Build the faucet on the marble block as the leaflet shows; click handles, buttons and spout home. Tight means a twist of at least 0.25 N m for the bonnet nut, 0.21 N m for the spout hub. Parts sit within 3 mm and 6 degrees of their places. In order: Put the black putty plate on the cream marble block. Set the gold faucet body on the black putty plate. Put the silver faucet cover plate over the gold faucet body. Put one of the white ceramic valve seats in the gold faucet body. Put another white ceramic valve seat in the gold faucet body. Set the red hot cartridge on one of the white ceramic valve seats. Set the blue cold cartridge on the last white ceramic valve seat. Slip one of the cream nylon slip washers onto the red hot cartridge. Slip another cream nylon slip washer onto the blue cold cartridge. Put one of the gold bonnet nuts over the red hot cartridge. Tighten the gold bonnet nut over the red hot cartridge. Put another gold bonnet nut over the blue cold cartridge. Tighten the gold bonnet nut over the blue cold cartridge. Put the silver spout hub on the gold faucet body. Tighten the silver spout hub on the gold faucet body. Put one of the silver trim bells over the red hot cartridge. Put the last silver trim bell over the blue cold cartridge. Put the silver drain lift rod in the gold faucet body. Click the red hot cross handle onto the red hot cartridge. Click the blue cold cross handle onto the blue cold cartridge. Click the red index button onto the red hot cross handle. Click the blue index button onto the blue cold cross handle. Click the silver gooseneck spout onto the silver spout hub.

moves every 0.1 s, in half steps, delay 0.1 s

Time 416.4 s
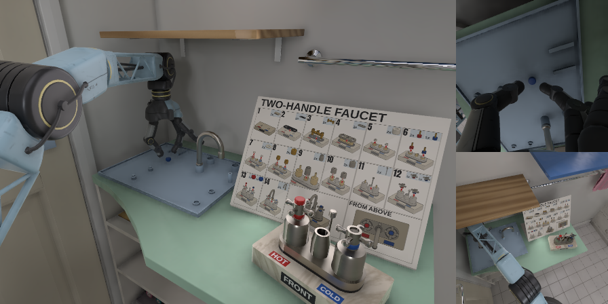C524 R446593472500600500581500559029t500473676i530624657m500525678r470619662e421525360

R502512501502500501500
R502522501501500503500
R500526500
R500522500
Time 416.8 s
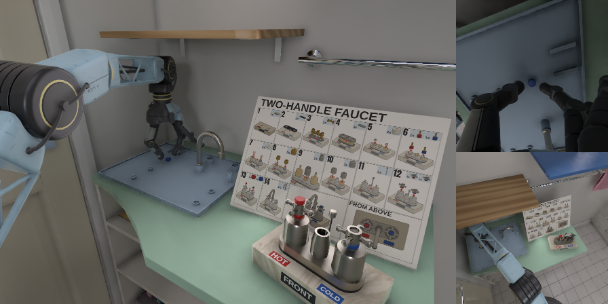C524 R446597472499600500581501559029t500473676i530624657m500525678r470619662e421525360

R500514500
R503508499
hold
hold
R500502500t500502500m500498500
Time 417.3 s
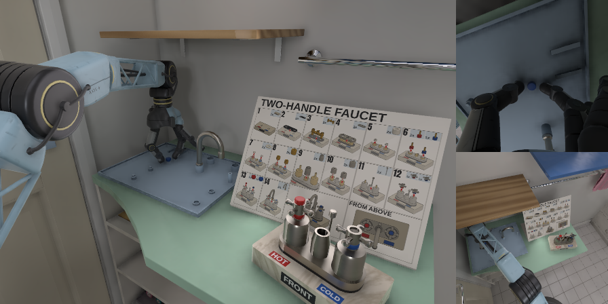C524 R446599472499600500581501559029t500473676i530624657m500525678r470619662e421525360

Rt500506500m500495500
hold
Rt500506500m500495500
Rt500506499m500495500
Rt500507499m500495500
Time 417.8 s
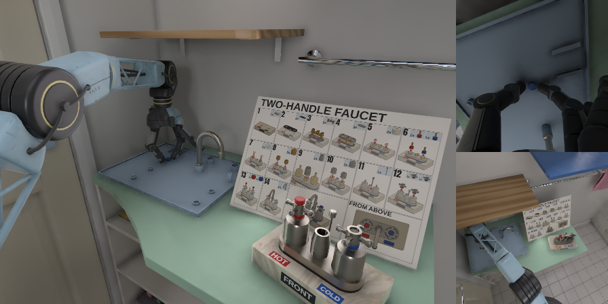C524 R446599472499600500581501559021t500476677i530624657m500521678r470619662e421525360

Rm500495500
Rt500506500m500495500
Rt500503499i500499501m500496498r500505495
Rt500506497i500495504m500491496r500503498
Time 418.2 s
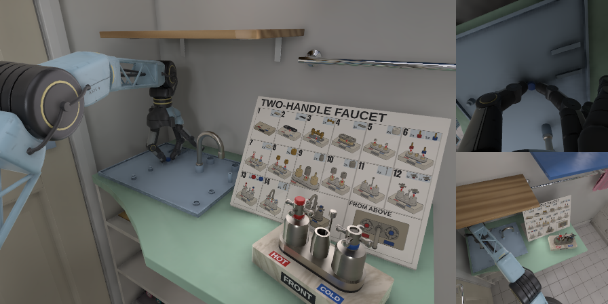C524 R446599472499600500581501559014t500480677i530624657m500517679r470619662e421525360

R502504501t500509496i500493506m500487494r500498501
Ri500492506r500494504
Ri500492506r500492506
Ri500492506r500492505
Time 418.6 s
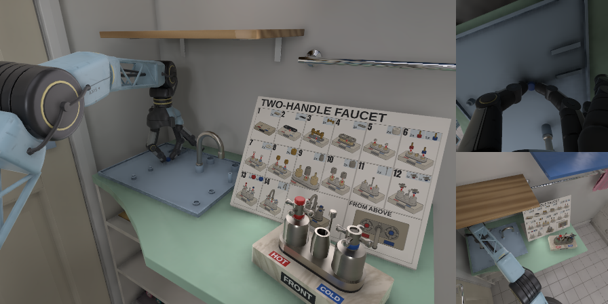C524 R446599472499600500581501559012t500480676i530617663m500515677r470615665e421525360

Ri500492505r500492505
Ri500492505r500492505
Ri500492505r500492505
R503500499i500492505r500492505
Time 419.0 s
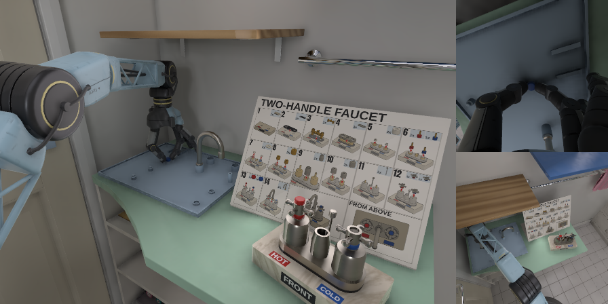C524 R446599472499600500581501559012t500480676i530607670m500515677r470606671e421525360

R501488496i500492504r500493504
R497474489i500493504
R491466472i500494503
R485468451501498498500
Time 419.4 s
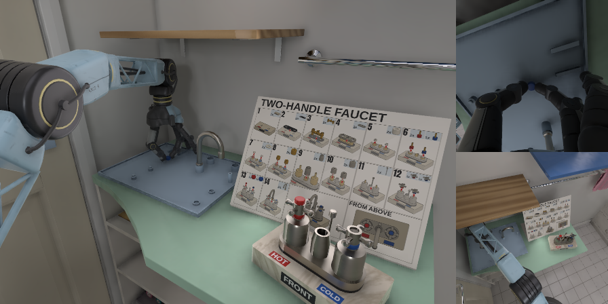C524 R445595470499600500581501559012t500480676i530598675m500515677r470598675e420522357

R480470426501496498500
R480470409501496498500
R485470400501496498500
R491472400500496500500
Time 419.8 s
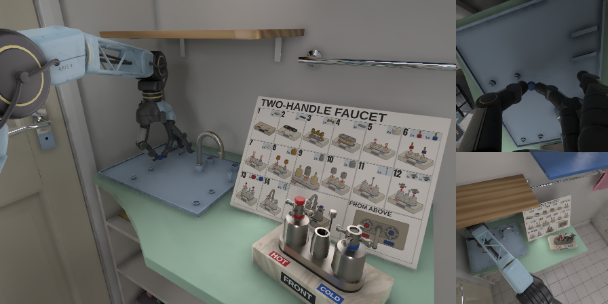C524 R441589454501600501579499561012t500480676i530595676m500515677r470598675e416506338

R501474408498496499500
R511476415
R523474417497498501500
R535472415497498501500
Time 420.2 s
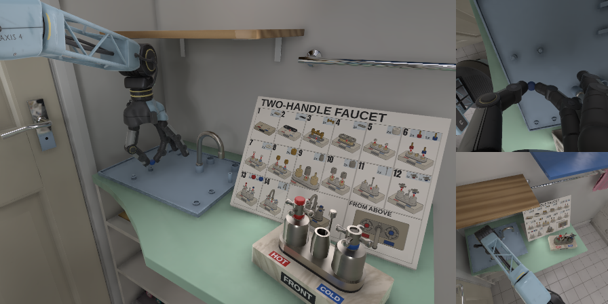C524 R442584434501600502578498563012t500480676i530595676m500515677r470598676e412496321

R547472415497498501500
R556472415497498501500
R565474418497498501500
R568474422
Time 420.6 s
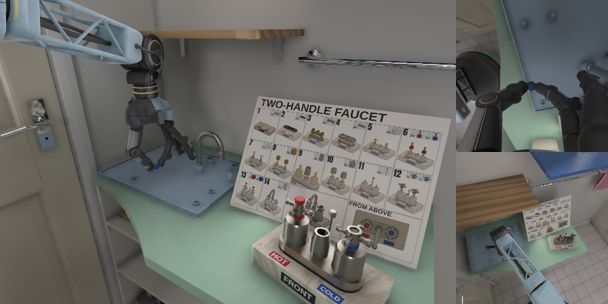C524 R453578415501600501577499564012t500480676i530595676m500515677r470598676e411491307

R571474425497498501500
R575474426
R578476429497500501500
R578476431497500501500
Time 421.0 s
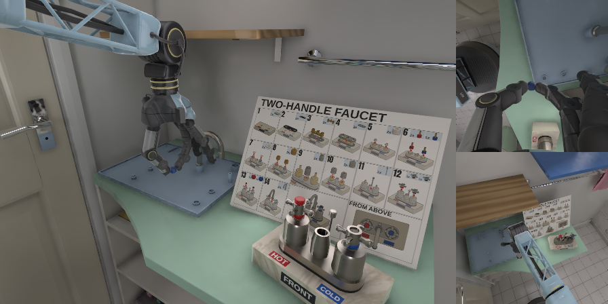C524 R467573401500600501576500565012t500480676i530595676m500515677r470598676e411489301

R580476432
R579478434497500501500
R581478434
R583478435
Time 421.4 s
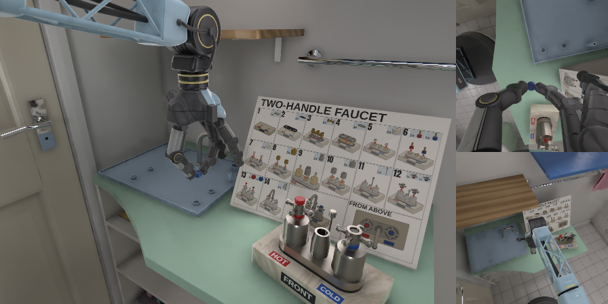C524 R486568384498600500576502565012t500480676i530595676m500515677r470598676e414489296

R583480433497498501500
R583482435
R583484435
R583482435498500499500
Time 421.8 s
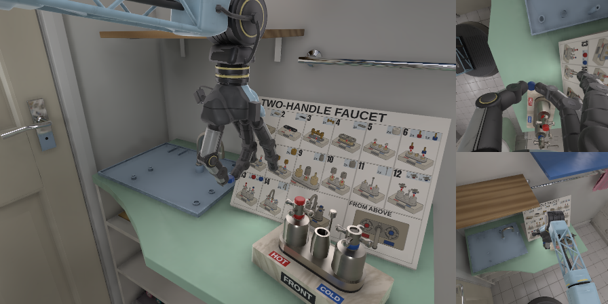C524 R502564372497600499575503566012t500480676i530595676m500515677r470598676e418489296

R584486437497500501500
R586490438
R587492436
R585494436497500501500
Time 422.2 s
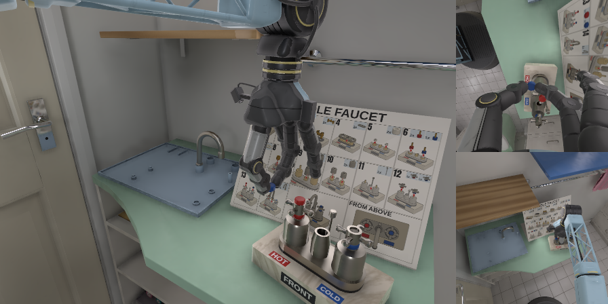C524 R522560356496600498575504566012t500480676i530595676m500515677r470598676e428492297

R582498439
R578502442
R570506449498498499500
R556510460
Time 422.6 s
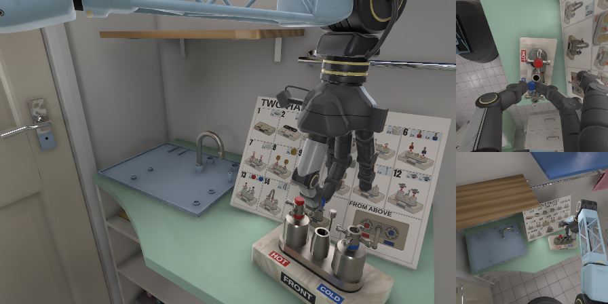C524 R538560344495600497575505566012t500480676i530595676m500515677r470598676e437495298

R539512471
R525512481500500500500
R513508492
hold
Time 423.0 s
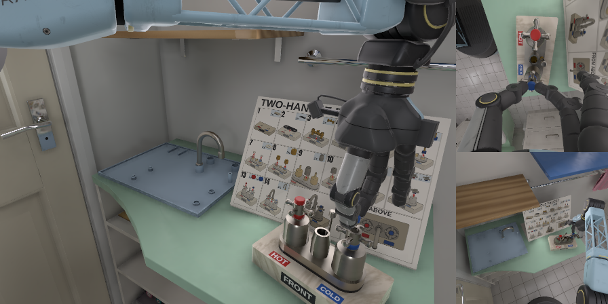C524 R548562337494600497574506567012t500480676i530595676m500515677r470598676e444499298

R498500499
hold
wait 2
R498500499
R496502499504502499500
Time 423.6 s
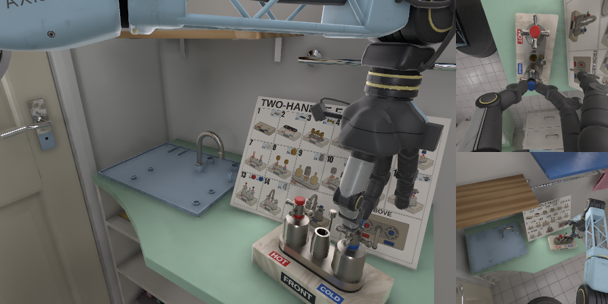C524 R548563337495600497574506567012t500480676i530595676m500515677r470598676e444498298

R497506497
R499508497
R500512500
R500510500
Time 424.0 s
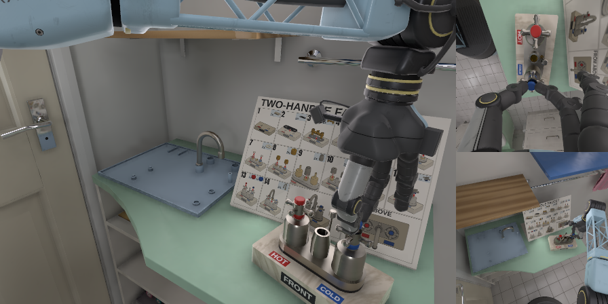C524 R547564337495600499575505566012t500480676i530595676m500515677r470598676e443498297

R500510500
R500508500
hold
R500500500
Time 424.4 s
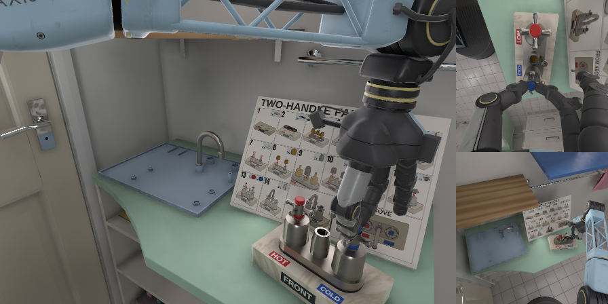C524 R548566337495600499575504566012t500480676i530595676m500515677r470598676e443498297

hold
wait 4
R500502500t500514494i500502499m500482492r500501499
R500506500t500519491i500501499m500474488r500500499
R500508500r500499500
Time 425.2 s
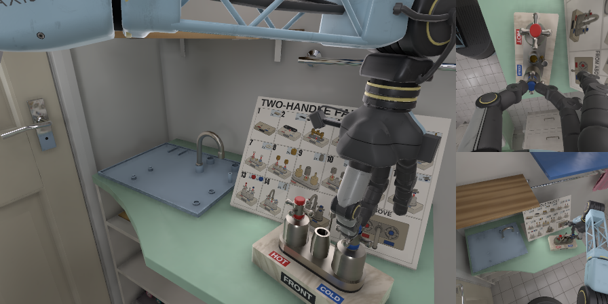C524 R548566337495600499575504566011t500481675i530596676m500515677r470598675e443498297

R500508500i500499500r500498501
R500510500m500473488r500498501
R500510500r500498501
hold
Rt500514495m500480492
